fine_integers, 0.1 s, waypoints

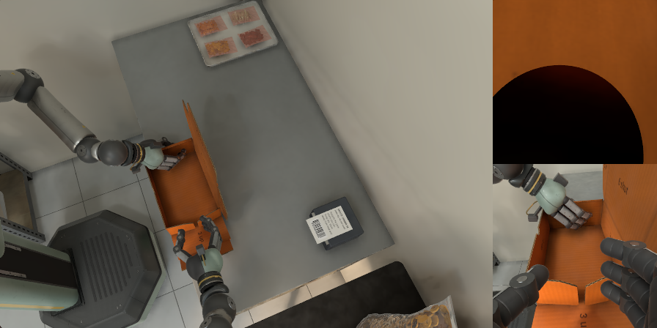R 500 -174 918, 3 94 -35, 100 -3 1, 48, tips 0 -34 145, 23 32 147, 0 32 147, -23 32 147. L 530 111 793, 70 2 -71, -3 100 0, 3, tips 0 20 144, 23 -1 144, 0 -1 145, -23 -1 144. Base. Camera 546 -430 1929, 14 35 -93, 92 -39 0
49972,-17449,91841,-14855,-14575,-10421,4775,0,-3356,14486,2303,3158,14654,0,3188,14651,-2303,3157,14669,52977,11150,79318,-341,23666,185,322,0,2010,14395,2303,-80,14421,0,-82,14499,-2303,-86,14418,0,0,0

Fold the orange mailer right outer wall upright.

49989,-17540,91731,-14858,-14553,-10435,4827,0,-3339,14483,2303,3193,14660,0,3196,14702,-2303,3192,14675,52223,11328,77749,-170,23729,123,0,0,-1036,12855,2303,1124,13799,0,1285,13760,-2303,1197,13743,41,0,2
